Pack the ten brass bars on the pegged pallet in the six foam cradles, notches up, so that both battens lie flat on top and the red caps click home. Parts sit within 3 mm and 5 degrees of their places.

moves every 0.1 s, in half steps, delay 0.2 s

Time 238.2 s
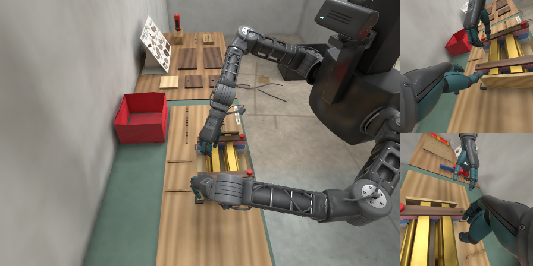C544 R513681412500600500443500418032t515523624i524570625m506570626r490540566e554617517 L508680358499600500558500419043t572427597i526370610m506368619r488418621e607644329

Lt499509507i493522518m499520513r499506504
Lt493522514i490555529m499568519r502544516
Lt482534512i492581523m501599488r505586496
Lt469542501i497572508m502581459r507586460
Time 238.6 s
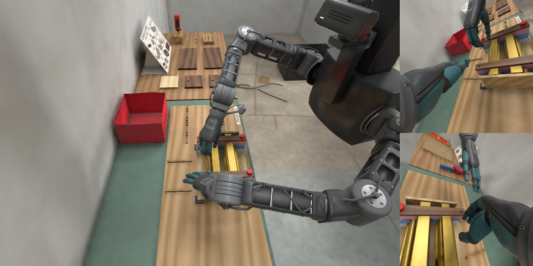C544 R513681412500600500443500418032t515523624i524570625m506570626r490540566e554617517 L508680358499600500558500419028t561401578i525363604m504353608r483363606e607644329

Lt470536493i500544498m502541452r505552447
Lt480524494i501516497m501510473
Lt489512495i500504499r500501487
Lt494503497i500502499
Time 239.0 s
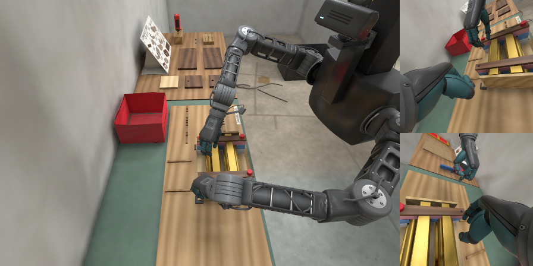C544 R513681412500600500443500418032t515523624i524570625m506570626r490540566e554617517 L508680358499600500558500419000t532443585i517448626m505454584r490459579e607644329

Ri500502501m500499499 Lt497502498
Rt500492502i499510503m499491494 Lt499501499
Rt500479502i497520502m499478478
Rt500470500i495529499m499477463
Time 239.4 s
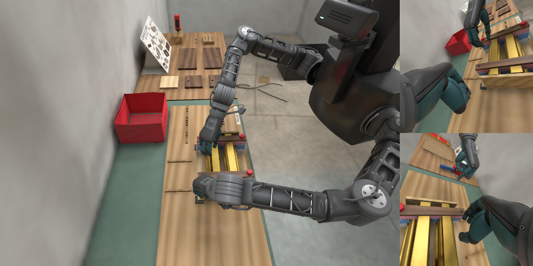C544 R513681412500600500443500418032t515523624i524570625m506570625r490540566e554617517 L508680358499600500558500419000t522455581i517452625m506456575r490460566e607644329

Rt500474498i495524497m499484459 Li500498501
Rt500483496i496516496m501494471
Rt500492498m501499487
Ri497503499m501500495
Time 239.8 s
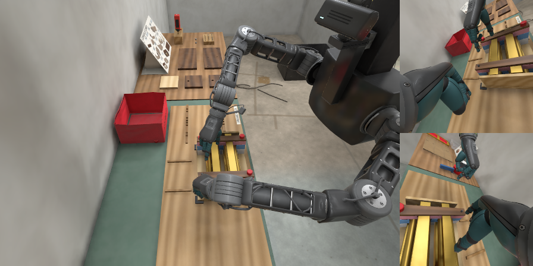C544 R513681412500600500443500418061t515496625i520599626m505545589r490540566e554617517 L508680358499600500558500419000t521456581i518454624m506456575r490460566e607644329

hold
R500498500 L500498500
R500488500e501486498 L500486500e500490500
R500472500e501470498 L500472500e500474500
